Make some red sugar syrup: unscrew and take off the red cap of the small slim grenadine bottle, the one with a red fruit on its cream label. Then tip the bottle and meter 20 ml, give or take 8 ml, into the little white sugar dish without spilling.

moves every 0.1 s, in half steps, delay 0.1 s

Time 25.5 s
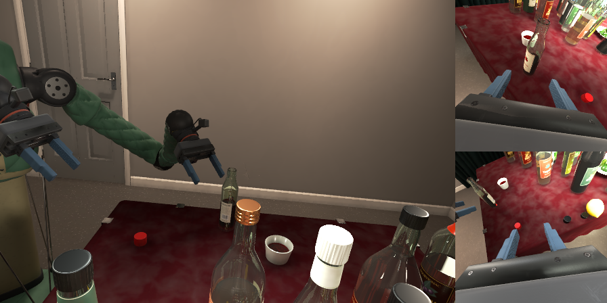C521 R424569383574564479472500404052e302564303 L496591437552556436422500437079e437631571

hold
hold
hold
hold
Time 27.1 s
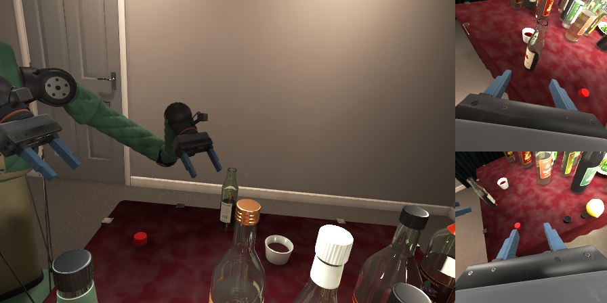C521 R424569383574564479472500404052e302564303 L495589438551559437422500437079e437629571

hold
hold
hold
hold
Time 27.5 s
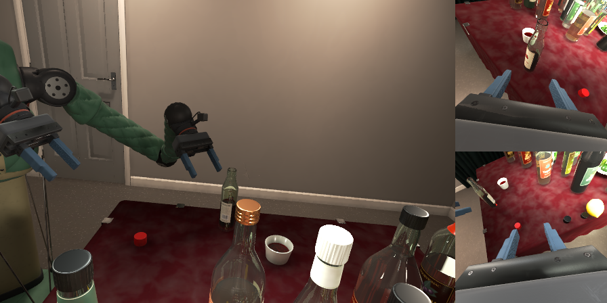C521 R424569383574564479472500404052e302564303 L495589438551559437422500437079e437629571

done
